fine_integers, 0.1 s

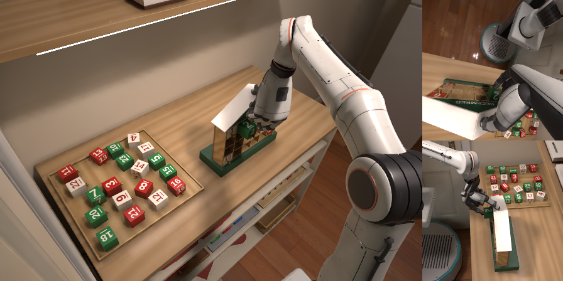R 572 -227 281, 67 -12 -73, -68 29 -68, 63, tips 18 8 176, 21 122 178, 9 62 106, -14 57 93, -31 55 84. Base. Camera 89 345 852, 55 -44 -71, -58 -81 6
57209,-22713,28055,-14458,20631,-7108,6326,1806,772,17602,2105,12237,17830,909,6218,10570,-1417,5723,9347,-3054,5536,8427,0,0,0

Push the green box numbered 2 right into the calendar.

57203,-22751,26784,-13422,20783,-7103,5245,2122,1036,17667,2101,12257,17829,910,6219,10582,-1426,5726,9367,-3016,5549,8417,7,-1,0
